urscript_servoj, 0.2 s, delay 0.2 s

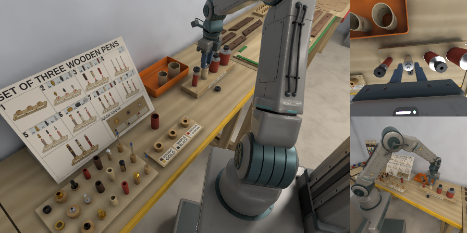R joints 86 35 23 93 -16 55 -31, 250 -514 969, 0 -1 -100, -44 -90 1, 32. Torso joints 524. Base. Camera 217 312 1495, 12 -67 -73, -97 -23 5
servoj([1.4933, 0.6188, 0.3943, 1.6204, -0.2821, 0.9517, -0.5491])
rq_move(181)
set_torso([0.524])
set_base([0.000, 0.000, 0.0000])

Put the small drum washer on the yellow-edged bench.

servoj([1.4915, 0.6189, 0.3942, 1.6212, -0.2822, 0.9513, -0.5473])
rq_move(255)
set_base([0.000, 0.000, -0.0001])
